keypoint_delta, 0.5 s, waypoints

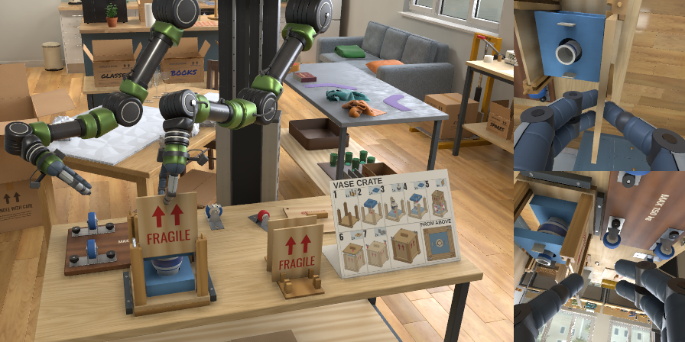R -486 675 1393, 71 70 11, -39 25 89, 30, tips 0 -24 145, 12 23 146, -12 23 146. L -219 609 1217, -23 97 5, 26 11 -96, 0, tips 0 10 144, 12 -7 147, -12 -7 146. Base. Camera 952, 1 40 92, 100 -2 0

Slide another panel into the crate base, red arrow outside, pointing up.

R501499500496503503500501495t500500500i500500500m500500500 L503616502494498496494498496t500476487i500522488m500518491 B500500500
